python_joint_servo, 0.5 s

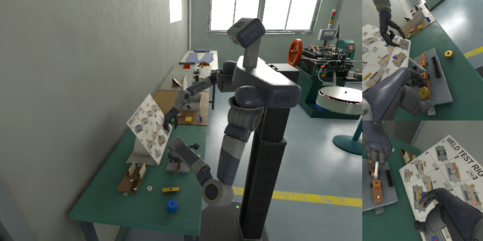R joints 82 80 -111 111 74 -38 -3, 421 -255 113, -1 0 -100, 82 57 0, 41, tips 15 19 125, 24 75 126, 6 74 125, -10 40 66, -21 39 60. L joints 52 40 -100 103 56 -61 -29, 361 16 40, -1 1 -100, -20 98 1, 41, tips 15 -18 124, 24 -75 125, 6 -75 125, -10 -40 66, -21 -39 59. Torso joints 622. Base. Camera 279 915 805, 6 -88 -47, -100 -6 -2
right.servo_j([1.436, 1.391, -1.941, 1.940, 1.288, -0.657, -0.044])
right.gripper.move(0.041)
right.move_thumb(0.015, 0.019, 0.125)
right.move_index(0.024, 0.075, 0.126)
right.move_middle(0.006, 0.074, 0.125)
right.move_ring(-0.010, 0.040, 0.066)
right.move_little(-0.021, 0.039, 0.060)
left.servo_j([0.916, 0.690, -1.739, 1.794, 0.981, -1.069, -0.514])
left.gripper.move(0.041)
left.move_thumb(0.015, -0.018, 0.124)
left.move_index(0.024, -0.075, 0.125)
left.move_middle(0.006, -0.075, 0.125)
left.move_ring(-0.010, -0.040, 0.066)
left.move_little(-0.021, -0.039, 0.059)
torso.move(0.622)
base.move(0.000, 0.000, 0.000)

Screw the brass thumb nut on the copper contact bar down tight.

right.servo_j([1.433, 1.390, -1.940, 1.938, 1.286, -0.659, -0.041])
right.move_thumb(0.015, 0.018, 0.125)
right.move_middle(0.006, 0.074, 0.126)
left.servo_j([1.225, 0.353, -2.035, 1.970, 0.104, -1.186, 0.361])
left.gripper.move(0.030)
left.move_thumb(0.015, -0.024, 0.124)
left.move_index(0.024, -0.069, 0.125)
left.move_middle(0.006, -0.069, 0.125)
left.move_ring(-0.010, -0.040, 0.065)
